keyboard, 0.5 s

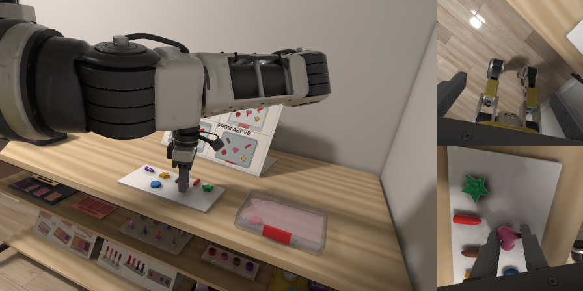R -59 370 634, 0 100 0, -4 0 -100, 28. L -421 93 565, 0 100 0, 100 0 8, 110. Base. Camera 403, 4 36 93, 100 -10 0

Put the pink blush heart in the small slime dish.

R> d87 r36 s35 e7 x27
